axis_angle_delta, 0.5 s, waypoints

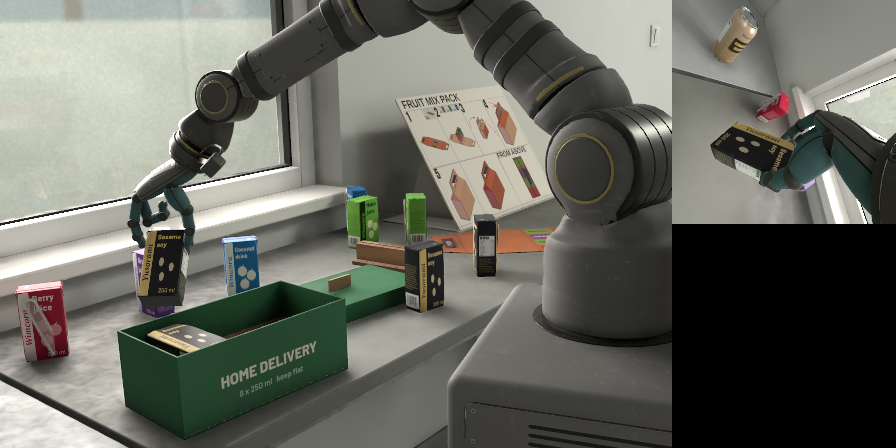R 635 -51 157, 5 -17 -98, 94 34 -1, 33, tips 12 8 105, 13 70 105, 5 37 53. Base. Camera -9 795 408, 41 -89 -23, -91 -41 -4

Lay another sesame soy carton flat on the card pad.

position: -13.5 0.8 6.0; rotation: 0.18 0.12 0.98 35.7; gripper: 1.8; thumb: 0.3 2.2 -0.3; index: 0.1 -2.1 -0.3; middle: 0.0 0.0 0.0
base: 0.0 0.0 0.0
